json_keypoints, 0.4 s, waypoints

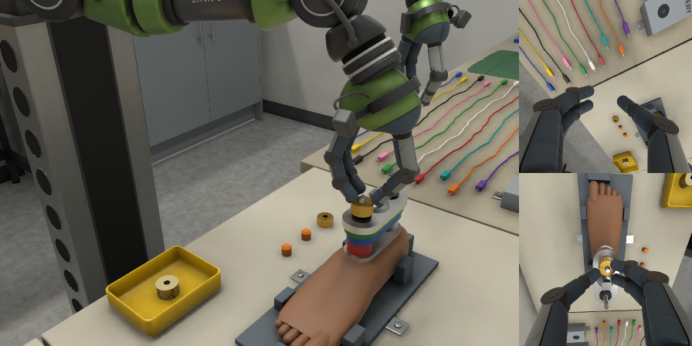R 616 -31 163, -5 -1 -100, -99 -11 5, 14, tips 0 -16 145, 12 15 146, -12 15 146. L 535 272 192, 0 0 -100, 84 -54 0, 33, tips 0 25 145, 12 -24 147, -12 -25 147. Base. Camera 865 -500 464, -60 65 -47, 75 66 -4
{"right": {"points": [622.7, -30.0, 283.0, 633.1, -29.4, 162.3, 599.7, -33.0, 164.0], "thumb": [0.0, -15.8, 145.4], "index": [11.5, 15.2, 146.4], "middle": [-11.5, 14.7, 146.2]}, "left": {"points": [535.4, 272.9, 311.6, 557.7, 258.3, 191.6, 513.3, 286.6, 191.5], "thumb": [0.0, 25.3, 145.5], "index": [11.5, -24.4, 146.7], "middle": [-11.5, -24.6, 146.8]}, "base": [0.0, 0.0, 0.000]}

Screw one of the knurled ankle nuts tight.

{"right": {"points": [622.7, -37.5, 273.1, 630.7, -41.6, 152.3, 600.3, -26.3, 154.5], "thumb": [0.0, -16.0, 145.5], "index": [11.5, 16.2, 146.4], "middle": [-11.5, 14.6, 146.3]}, "left": {"points": [536.5, 272.6, 311.1, 558.8, 257.9, 191.1, 514.0, 286.5, 191.1], "thumb": [0.0, 25.9, 145.5], "index": [11.5, -24.7, 147.1], "middle": [-11.5, -25.0, 146.9]}, "base": [0.0, -0.1, 0.000]}
